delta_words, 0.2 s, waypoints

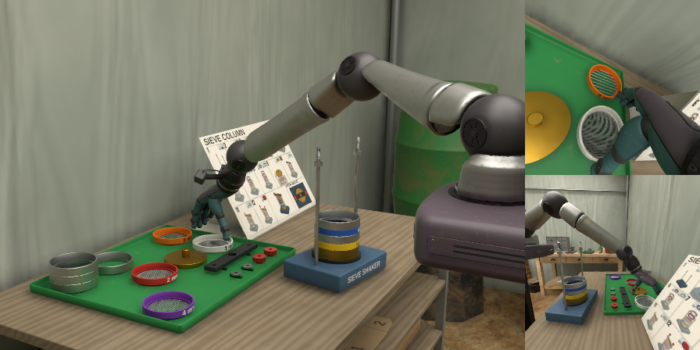R -131 501 1534, 0 100 0, -64 0 77, 96, tips 15 -18 120, 21 111 121, 4 112 123, -13 113 119, -27 105 102. Base. Camera 551, 0 23 97, 100 0 0

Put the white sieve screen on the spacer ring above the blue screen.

R down 4 near 1 tipaway 0t500500500i500501500m500499500r500500499l499502498 B500500500
